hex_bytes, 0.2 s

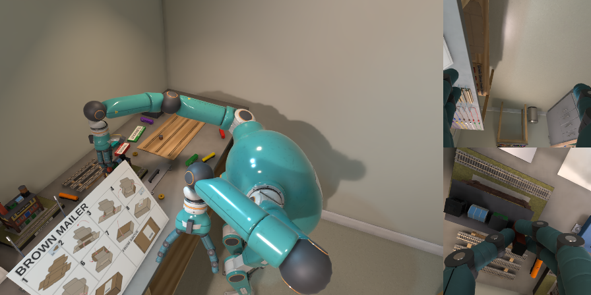R -406 718 755, 1 100 -4, 10 -4 -99, 3, tips 0 -11 146, 12 6 145, -12 11 147. L -47 659 333, -9 88 -47, 98 -1 -20, 126, tips 0 75 145, 12 -74 147, -12 -74 147. Base. Camera 866, 4 63 78, 100 -6 0

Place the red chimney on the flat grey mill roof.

80080281681281380BFFF800800800800800800800800800800800800800800800000800800800800800800800800800800800800
